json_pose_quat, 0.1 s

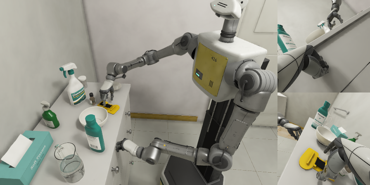R 614 -307 227, 6 16 -99, 72 67 15, 48, tips 11 7 134, 17 95 135, 7 47 80, -11 43 71. L 615 -38 69, 52 -49 -70, -50 49 -71, 0, tips 17 -41 134, 25 -52 135, 6 -50 133, -11 -48 128. Camera 706 653 984, -25 -77 -59, -95 32 -2
{"right": {"position": [0.614, -0.307, 0.227], "rotation": [0.002, -0.395, -0.915, -0.085], "gripper": 0.048, "thumb": [0.011, 0.007, 0.134], "index": [0.017, 0.095, 0.135], "middle": [0.007, 0.047, 0.080], "ring": [-0.011, 0.043, 0.071]}, "left": {"position": [0.615, -0.038, 0.069], "rotation": [0.154, -0.361, 0.848, -0.355], "gripper": 0.000, "thumb": [0.017, -0.041, 0.134], "index": [0.025, -0.052, 0.135], "middle": [0.006, -0.050, 0.133], "ring": [-0.011, -0.048, 0.128]}}

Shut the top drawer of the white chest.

{"right": {"position": [0.616, -0.307, 0.226], "rotation": [0.003, -0.395, -0.915, -0.085], "thumb": [0.012, 0.007, 0.134]}, "left": {"position": [0.621, -0.040, 0.067], "rotation": [0.148, -0.361, 0.850, -0.353], "thumb": [0.018, -0.045, 0.133], "index": [0.026, -0.054, 0.135], "middle": [0.007, -0.054, 0.135], "ring": [-0.011, -0.056, 0.131]}}
